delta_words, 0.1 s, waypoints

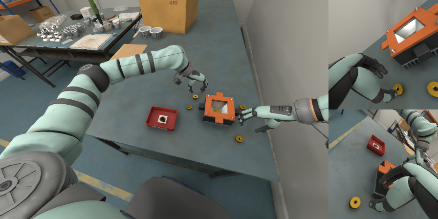R 254 371 162, -13 99 -4, -81 -8 58, 37, tips 13 14 105, 18 64 106, 3 64 105. L 115 403 373, 4 100 -5, -100 3 -6, 37, tips 13 -14 104, 18 -64 105, 3 -64 105. Base. Camera 465, -9 82 56, 99 11 0

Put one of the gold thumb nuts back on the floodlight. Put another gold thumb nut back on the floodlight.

R left 4 down 34 near 14 tipaway 3 ccw 26 tipright 5 close 1t500501500i500500500m500499500 L down 18 away 5 tipaway 3 cw 13 tipleft 2 close 1t500500500i500500499m500500501 B501501500
